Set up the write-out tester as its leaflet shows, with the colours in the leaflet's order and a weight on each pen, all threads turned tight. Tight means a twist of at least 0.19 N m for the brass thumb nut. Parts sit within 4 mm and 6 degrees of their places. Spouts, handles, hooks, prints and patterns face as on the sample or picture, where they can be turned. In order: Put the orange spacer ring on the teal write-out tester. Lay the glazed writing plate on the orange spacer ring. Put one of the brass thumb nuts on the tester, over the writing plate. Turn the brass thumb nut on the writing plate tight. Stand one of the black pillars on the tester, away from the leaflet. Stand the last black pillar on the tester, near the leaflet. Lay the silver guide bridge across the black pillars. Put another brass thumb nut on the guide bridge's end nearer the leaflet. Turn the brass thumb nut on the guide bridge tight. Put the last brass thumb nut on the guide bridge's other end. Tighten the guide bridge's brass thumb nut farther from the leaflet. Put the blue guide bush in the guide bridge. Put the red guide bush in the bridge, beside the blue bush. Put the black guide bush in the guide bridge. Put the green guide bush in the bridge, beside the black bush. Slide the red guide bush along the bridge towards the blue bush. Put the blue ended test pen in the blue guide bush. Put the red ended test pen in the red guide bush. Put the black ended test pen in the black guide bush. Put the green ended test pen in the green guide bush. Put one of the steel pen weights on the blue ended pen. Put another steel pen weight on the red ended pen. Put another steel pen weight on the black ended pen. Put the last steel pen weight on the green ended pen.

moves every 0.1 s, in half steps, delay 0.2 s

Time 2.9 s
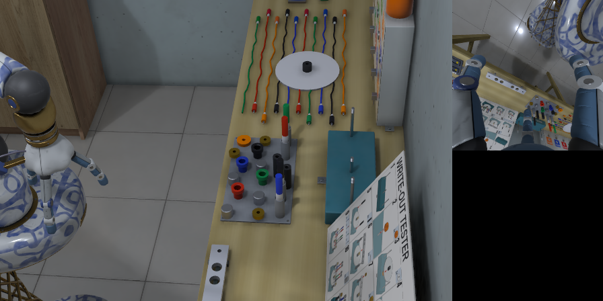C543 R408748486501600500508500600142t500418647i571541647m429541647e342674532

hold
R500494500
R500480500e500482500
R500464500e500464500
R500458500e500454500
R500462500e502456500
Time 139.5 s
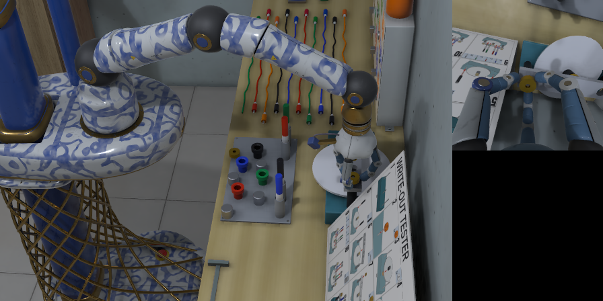C543 R555795533501600500525500597033t500476646i521511647m479513647e482710560

R498500500500414500500t500504501i495498500m504497500
R500500500500460500500t500505500i495498500
Rt500506500i495497500m505497500
Ri495497500m500499500
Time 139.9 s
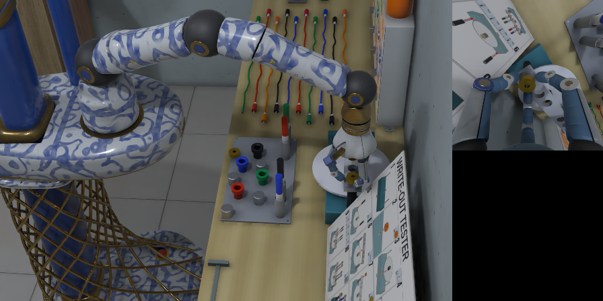C543 R555795533501600500467500594029t500478647i519511647m480512647e480710557

R500500500500528500500t500502499i498499499m502498499
R500500500500572500500t500506497i493496496m508495496
R500500500500602500500t500509495i490494494m512492494
R500500500500612500500t500509496i489494494
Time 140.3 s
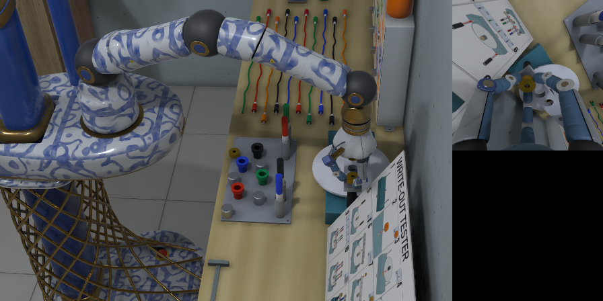C543 R555795533501600500490500600026t500479647i518510647m481512647e481710558

R500498500500612500500t500510496i488494494m512491494
R500498500500612500500t500510496i486494494m513491494
R500498500500588500500t500505498i493497497m506495497
R500498500500542500500t500499500i499500500m499500500
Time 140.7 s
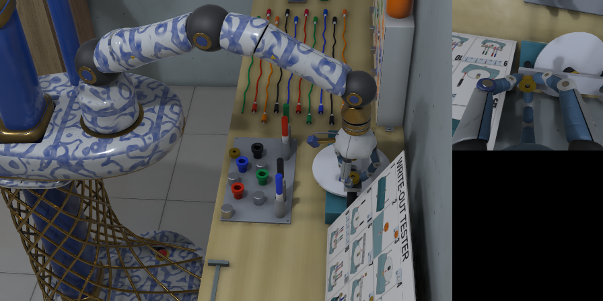C543 R555795533501600500567499575024t500480646i518509646m483512646e482709562

R500498498500508500500i501500500
R498498498500496500500t500499500i501501500m498501500
R498498500500470500500t500498500i501501500m498501500
R500500500500428500500t500497500i502501500m497501500
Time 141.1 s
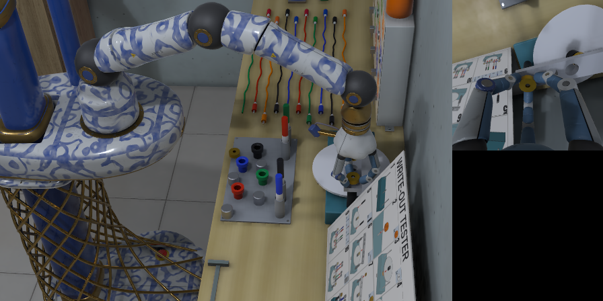C543 R555795533501600500578499562028t500479647i520510647m481513647e482709562

R500500500500400500500t500496500i503501500m497501500
R500500500500390500500i503502500
R500500500500388500500
R500500500500388500500t500499500
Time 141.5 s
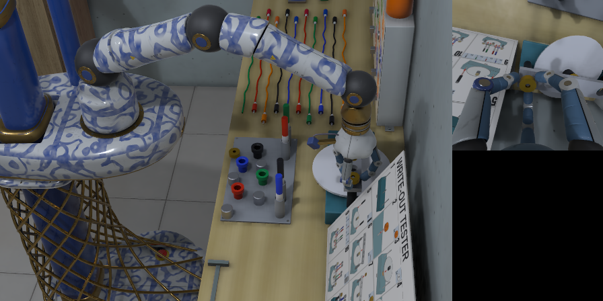C543 R555795533501600500525500597035t500475647i522511647m478514647e481710559

R500500500500414500500t500505500i494498500m504497500
R500500500500458500500i494498500
Rt500505500i494497500m505497500
R500500500500502500500t500505500i495497500m505497500
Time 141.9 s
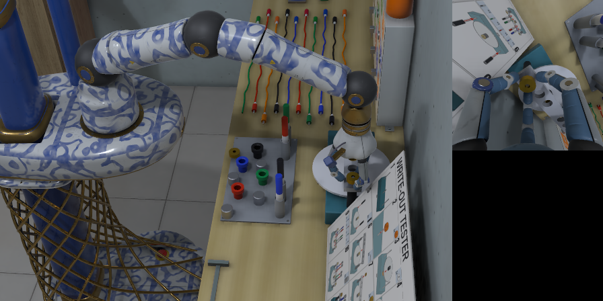C543 R555795533501600500466500594029t500478647i519511647m480512647e480711556

R500498500500530500500t500503499i496498498m503498498
R500500500500572500500t500506497i491495495m509494495
R500500500500602500500t500510495i486492492m513491492
R500498500500612500500t500511495i485492492m514491493
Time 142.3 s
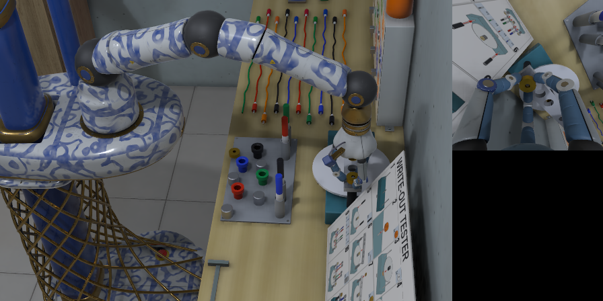C543 R555795533501600500490500599026t500479647i518510647m482512647e481710557

R500498500500612500500m513491493
R500498500500614500500i485494492
R500498500500590500500
R500498498500544500500i485494493
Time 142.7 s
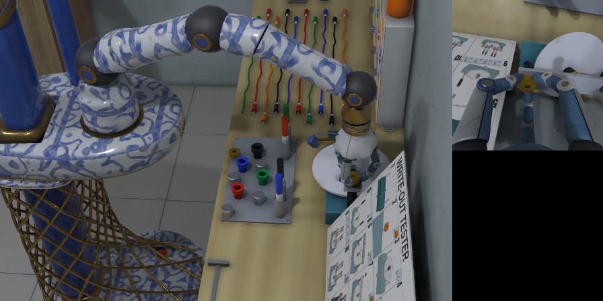C543 R555795533501600500567499574025t500480646i518509647m482512646e482710561

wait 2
Rt500507497i488495495m509492496
R500496498500498500500t500503499i496498499m503497499
R500496498500496500500t500499500i501500500m499500500
R500498500500494500500t500499500i501500500m499501500
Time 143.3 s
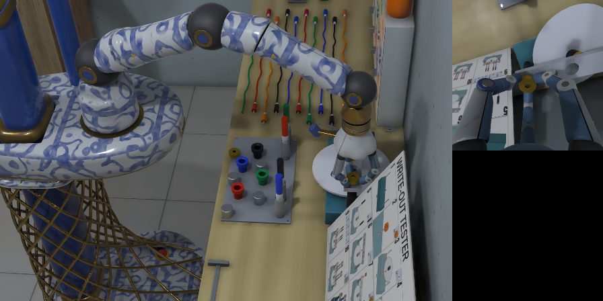C543 R555795533501600500580499560025t500480646i518509647m482512647e483710562

R500498500500486500500t500498499i501501499m498501499
R500498500500450500500t500498499i501501499
R500500500500412500500t500496500i503502499m497502500
R498500500500392500500m498501500
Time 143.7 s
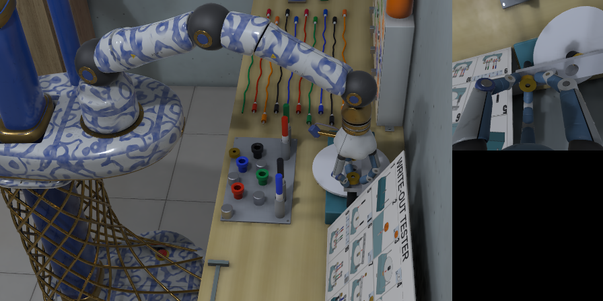C543 R556794533501600500574499567030t500478646i520511647m480513646e482710561

R498500500500388500500
R500500500500388500500i501501500m499500500
R500500500500396500500t500502500i498499500m501498500
R500500500500436498500t500504500i496498500m503497500
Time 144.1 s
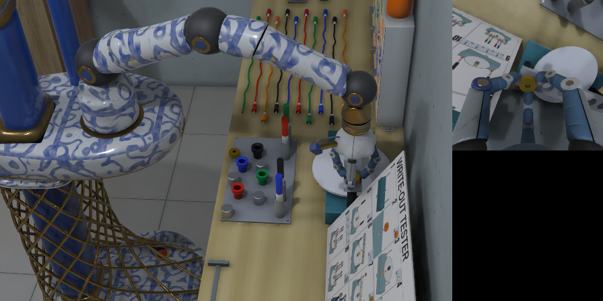C543 R555795533500600500504500600035t500474646i523512646m478514646e481710557

Rt500504500
Rt500504500i496498500m503498500
R500500500500510500500t500504500i496498500m504498500
R500500500500550500500t500499500i496498500m499500500
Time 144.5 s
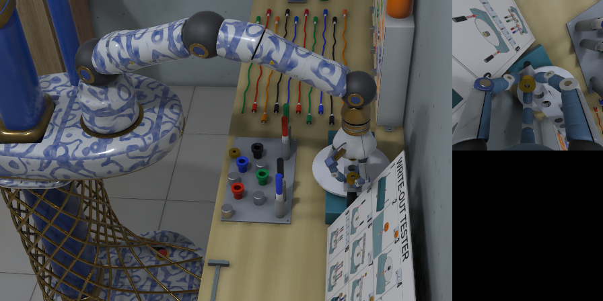C543 R555795533501600500466500594029t500478646i519511646m480512646e480710556

R500500500500590502500t500502499i498499499m502498499
R500500500500608502500t500506497i493497496m507495496
R500500500500612500500t500511496i488495494m512491494
R500498500500614500500t500511495i486493493m513490493e508496527
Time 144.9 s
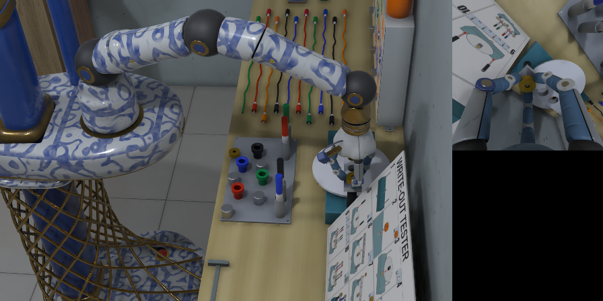C543 R555795533500600500510500599027t500479646i518509647m481512646e481710558

R500498500500606500500t500508497i490495496m509493496
R500498500500564500500t500502499i497498499m503498499
Rt500499500i501500500m499501500
R500498500500500500500t500498500i501501500m499501500
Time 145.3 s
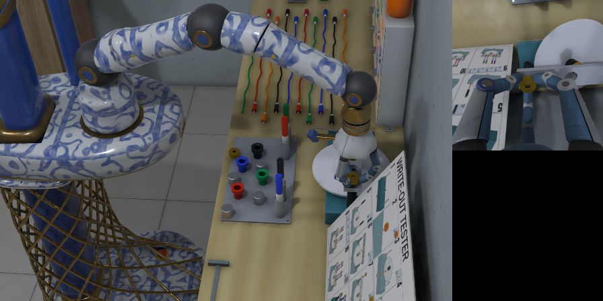C543 R555795533501600500577499564025t500480646i517509646m482511646e483710563

R500498500500488500500t500498500i501501500m498501500
R500498500500450500500t500497500i502501500m498501500
R500500500500412500500m498501500
R500500498500392500500t500497500i503502500m498500500
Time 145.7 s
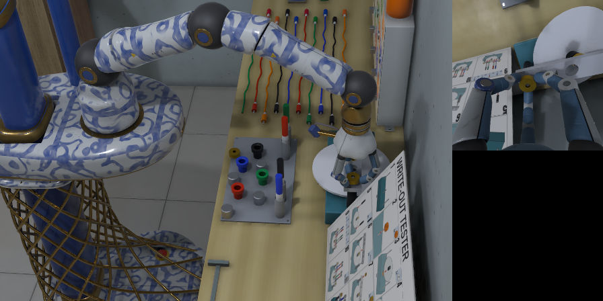C543 R555794533501600500574499567029t500477646i519510647m480513646e482710562

R500500500500388500500
R500500500500388500500i502502500
R500500500500396500500t500502500i497499500m502498500
R500500500500436498500t500504500i495498500m504497500
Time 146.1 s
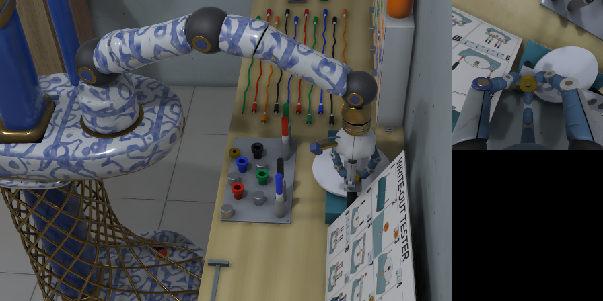C543 R555795533501600500504500600035t500474646i522512647m478513646e481710558

Rt500504500
Rt500504500i495498500m504497500
R500500500500510500500t500504500i495497500m499500500
R500500500500548500500t500499500i498499499m501499499
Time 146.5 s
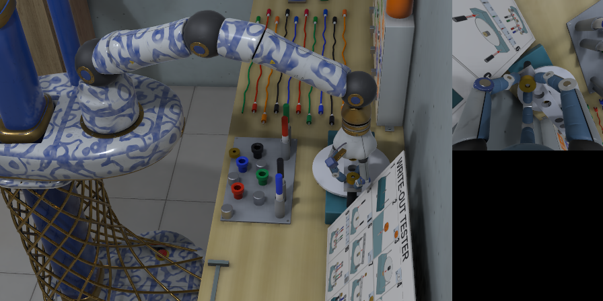C543 R555795533501600500466500594028t500478646i518511647m481511647e480710557

R500500500500590502500t500503498i494496496m507496497
R500500500500610502500t500507497i489494494m512493495
R500500500500614500500t500511496i485493493m515491493
R500498500500614500500t500510496i485494493m513491493
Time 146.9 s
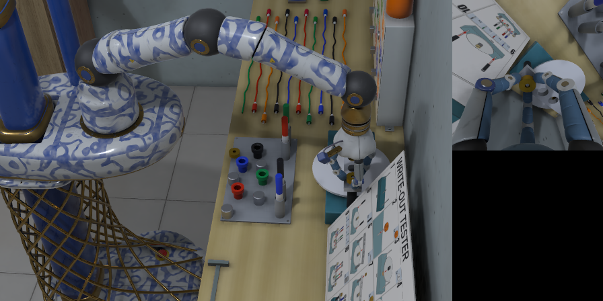C543 R555795533500600500510500599025t500479646i518509646m482511646e482710559

R500498500500606500500t500507497i489496495m509493495
R500498498500564500500t500502499i496498499m503498499
Rt500499500i501500500m500501500
R500498498500500500500t500498500i501501500m499501500
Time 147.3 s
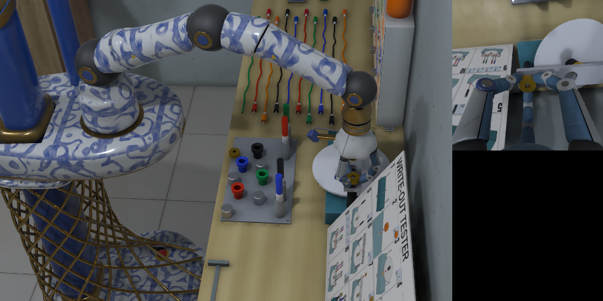C543 R556795533501600500577499564024t500480646i517509646m483511646e483710562

R500498500500496500500t500498500i501501500m498501500
Rt500497500i501501500m498501500
Ri502501499m497501500
hold
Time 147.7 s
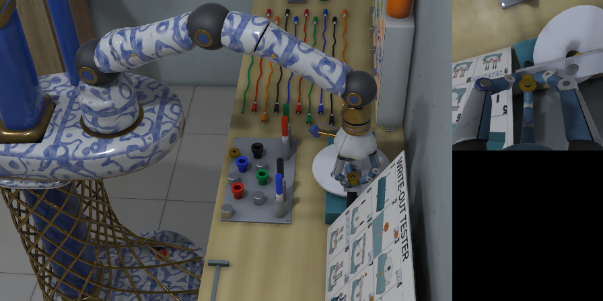C543 R556795533501600500578499562029t500477646i520510647m481513647e483710562

Rt500499500i503502500
R498500500500492500500t500499500i502502500m498500500
R498500500500452500500t500499500i501502500
R500500500500412500500t500499500
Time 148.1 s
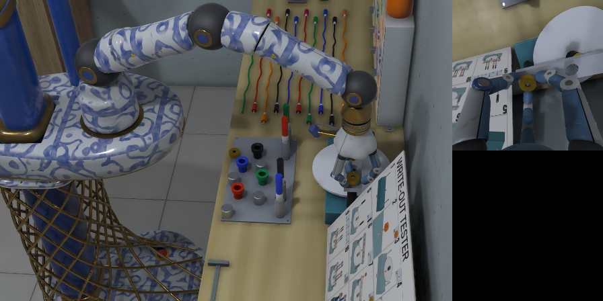C543 R555795533501600500577499564035t500475646i523512646m478513647e482710562

R500500500498392500500
R500500500500388500500
R500498500500388500500
R500500500500396500500t500502500i498499500m502499500
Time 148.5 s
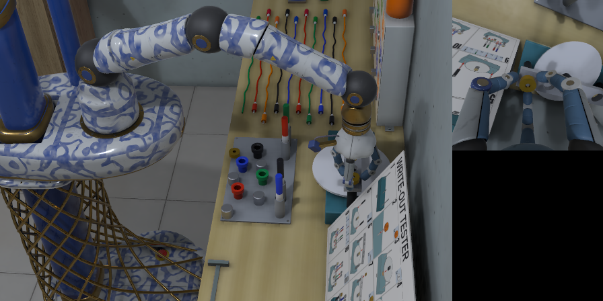C543 R555795533501600500514500599036t500474646i523513646m477513647e481710559

R500500500500436500500t500504500i496498500m504497500
hold
R500500500t500504500i496498500m504497500
R500500502500510500500t500504500i496498500m505498500
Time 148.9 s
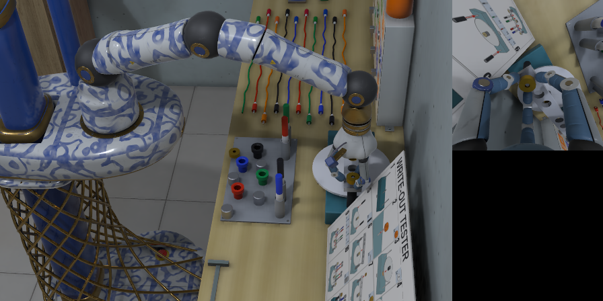C543 R555795533500600500466500594030t500477646i520511646m480511647e480711556

R498500500500548500500t500504500i496498500m501500500
R498500500500590500500t500502499i497499499m503498498
R500500500500610500500t500505497i492496496m509494495
R500500500500612500500t500509495i487494493m514491492
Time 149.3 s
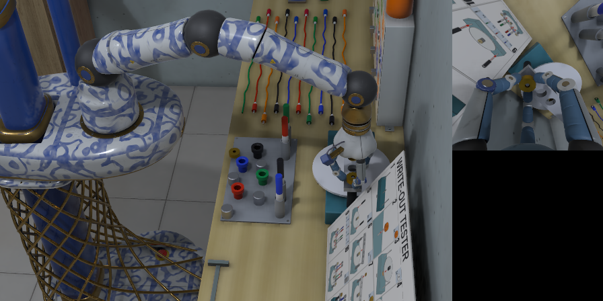C543 R555795533501600500500500600026t500479647i518510647m481511647e481710558

R500500500500614500500t500510496i487493493m514491493
R500498500500606500500t500507497i490495495m510493495
R500498498500564500500t500502499i497498499m503498499
R500496498t500499500i501500500m499500500
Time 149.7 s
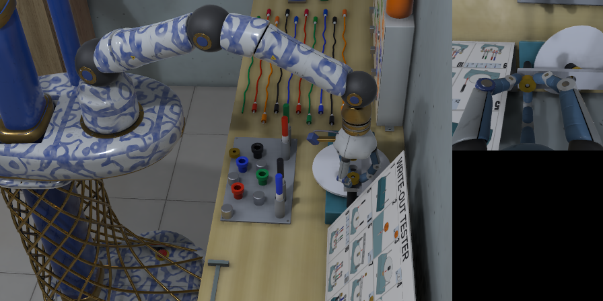C543 R556795533501600500573499569024t500480646i517509646m482511646e482710562

R498496500500500500500t500498500i501501500m498501500
R498498500500488500500t500498500i501501500m498501500
R500498500500450500500t500497500i501501500m498501500
R500500500500412500500i502502500m498501500
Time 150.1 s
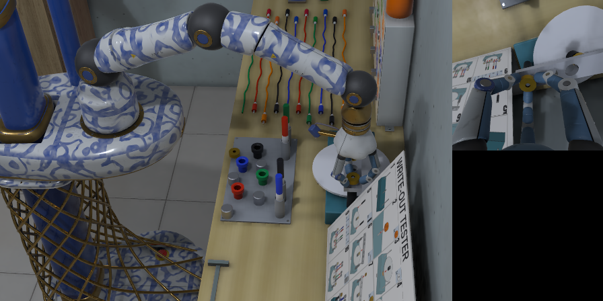C543 R555795533501600500577499564029t500478646i519510647m480512647e482709562

R500500500500392500500i502501500m498501500
R500500500500388500500t500499500i503502500
R500500500500388500500t500499500
R500500500500396500500t500501501i497499500m502498500
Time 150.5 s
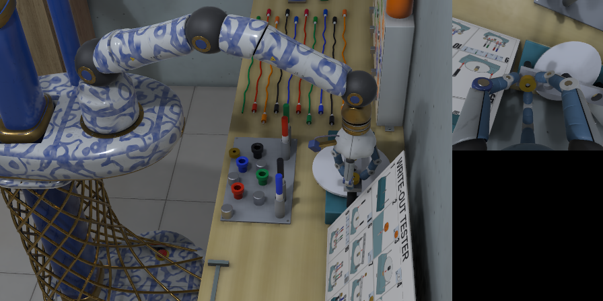C543 R555795533501600500514500599034t500475646i522512647m478513647e481710558

R500500500500436500500t500504501i495498500m504497500
hold
Rt500505500i495497500m504497500
R498500500500510500500i498499500m500500499
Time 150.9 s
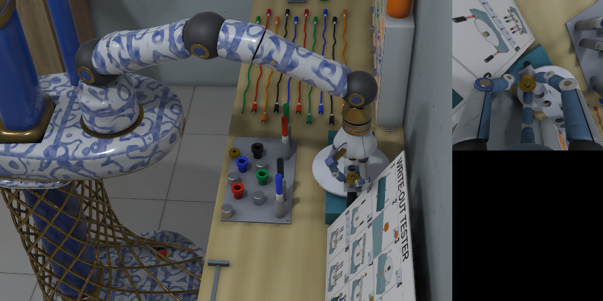C543 R556795533500600500466500594028t500478647i519511647m481511647e480711556

R498502500500548500500t500505498i495497497m506497497
R500502500500590500500t500508496i490494495m511494495
R500500500500610500500t500511495i486493493m515490493
R500498500500612500500
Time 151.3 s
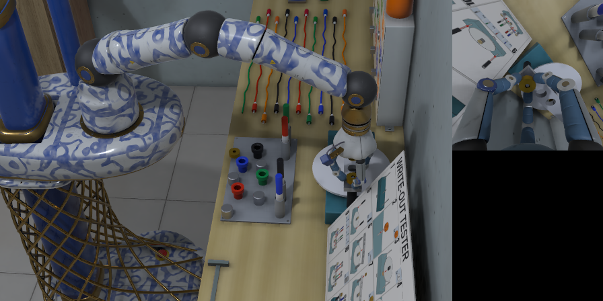C543 R555795533501600500500500600025t500480647i518509646m482512646e481710558

R500498500500612500500m512490493e510498527
R500498500500606500500t500508496i489496495m509493495
R500498500500566500500t500503499i496498499m503498499
R500496498t500499500i501500500m500501500
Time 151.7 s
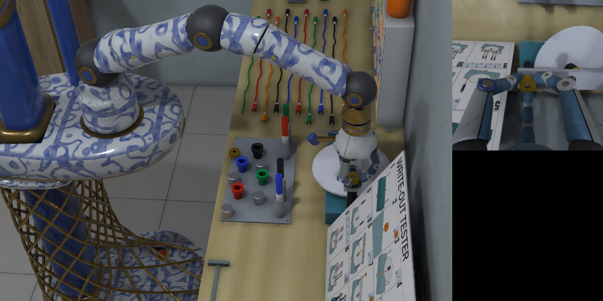C543 R556795533501600500572499569024t500480646i517509646m483511646e483710562

R500496500500500500500t500499500i501501500m499501500
R500498500500494500500t500498500i501501500m498500500
Rt500498500i501501500m498500500
Rt500496500i503502500m497502500
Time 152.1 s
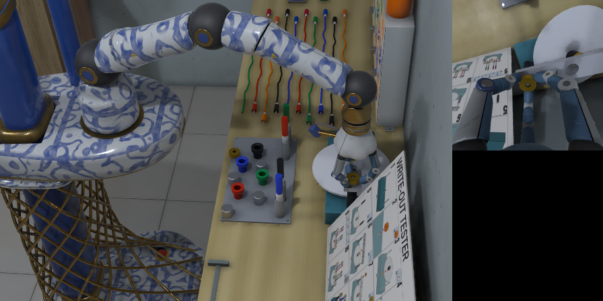C543 R556795533501600500578499563029t500478647i520510647m481513646e483710563

Rm498501500
hold
R498500500500492500500t500499500i501501500m499500500
R498500500498454500500m499500500
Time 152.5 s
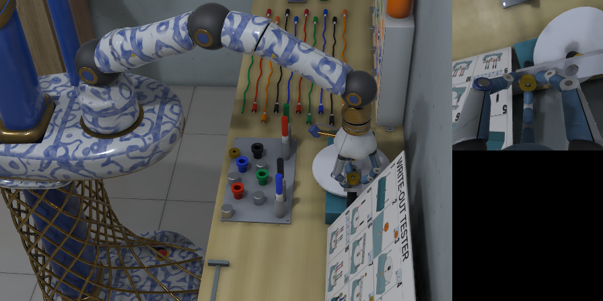C543 R556795533501600500577499563035t500474647i522512647m479514647e483710563

R500498500498414500500i500501500m499500500
R500498500500394500500
R500500500500388500500
R500500500500388500500
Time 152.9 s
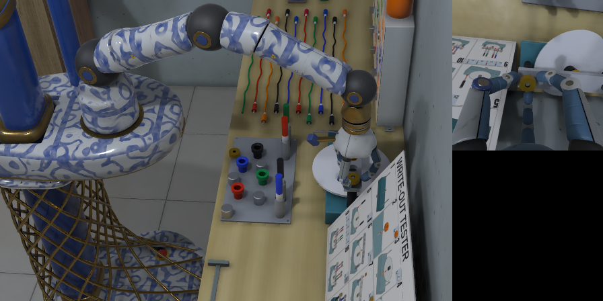C543 R555794533501600500535500594036t500474647i523513647m478514647e482710560

R500500500500396500500t500503500i497498500m502498500
R500502500500436500500t500506500i495497500m504497500
Ri495497500
Rt500506500i495497500m504497500
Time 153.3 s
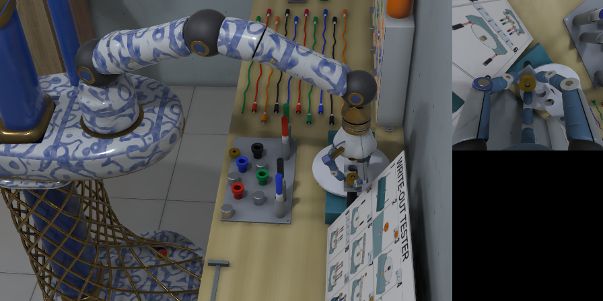C543 R555795533501600500467501595031t500477647i520512647m479512647e480710557

R500500500500510500500t500500499m500499500
R500500500500548500500t500505498i494497497m505497498
R500502500500590500500t500509496i489494494m511493495
R500500500500610500500t500511495i486493492m513492493
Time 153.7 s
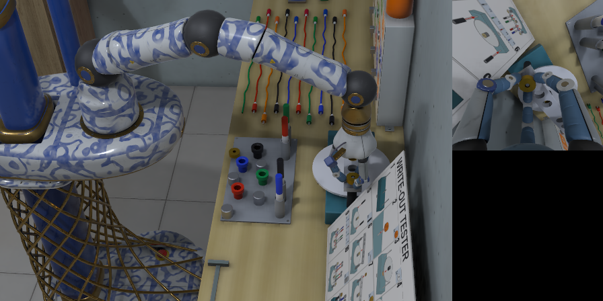C543 R555795533501600499480501598027t500479647i518510648m481512647e481710558

R500500500500612500500t500511495i485493492m514491492
R500500500500612500500m513491493
R500498500500606500500t500508497i489495495m509493495
R500496500500566500500t500503499i496498499m503498499
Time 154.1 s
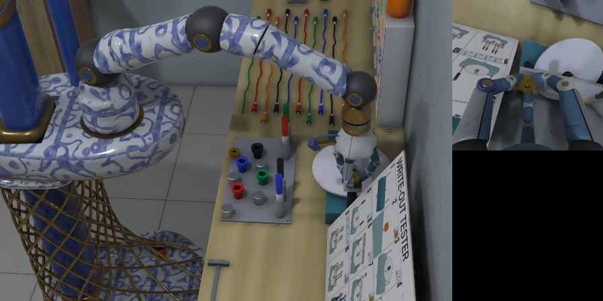C543 R556795533501600500558500581024t500480646i518509646m483511646e482710561

Rt500499500i500501500m499500500
R500496500500498500500t500499500i501501500m499501500
R500496500500488500500t500498500i501501500m498501500
R498498500500452500500t500498500i501501500m498501500
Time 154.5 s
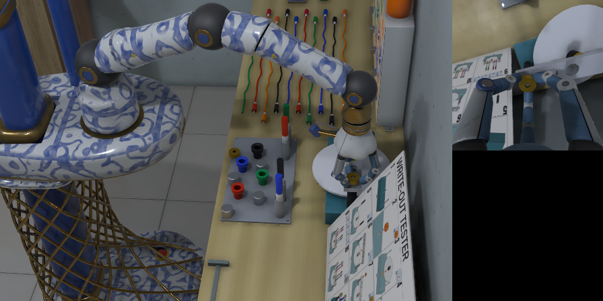C543 R556795533501600500578500562028t500478647i519510647m481513647e483710563

R498500500500412500500t500496500i503502500m497502500
R500500498500392500500m498501500
R500500500500388500500m498500500
R500500500500388500500i501501499
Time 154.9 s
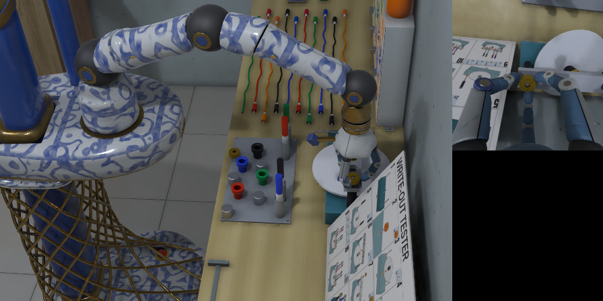C543 R555795533501600500535500594034t500475647i522512647m479514647e482710560

R500500500500396500500t500503500i496498499m502497500
R500500500500434500500t500506500i494498500m504497500
R500502500i495498500m504497500
R500502502500500500500t500506500i495498500m504497500
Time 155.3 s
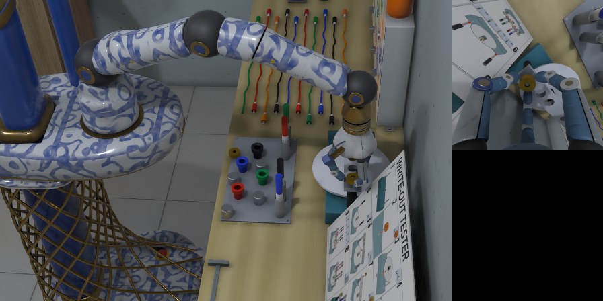C543 R555795533501600500467501594030t500477647i520511647m479512647e480710557

R500502500500512500500t500502499i497499499m502499499
R500502500500548500500t500506497i492496496m507496496
R500502500500588500500t500510495i487493493m512492493
R500500500500610500500t500511495i486492492m514491493
